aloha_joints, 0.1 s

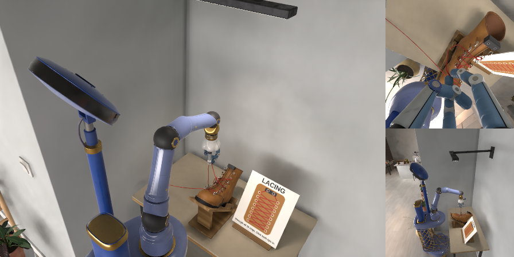R joints -22 15 -20 96 4 70 92, 492 36 1134, 1 -2 -100, 0 -100 2, 14, tips 0 27 99, 9 5 147, -7 2 146. Torso joints 583. Base. Camera -517 -618 2174, 65 50 -57, 62 -79 2
[-0.391, 0.254, -0.354, 1.676, 0.070, 1.223, 1.598, 0.10, 0.000, 0.027, 0.099, 0.009, 0.005, 0.147, -0.007, 0.002, 0.146, 0.583, 0.000, 0.000, 0.000]

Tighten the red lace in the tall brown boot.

[-0.375, 0.251, -0.356, 1.654, 0.090, 1.253, 1.581, 0.07, 0.000, 0.027, 0.098, 0.005, 0.003, 0.146, -0.006, 0.004, 0.146, 0.583, 0.000, 0.000, 0.000]
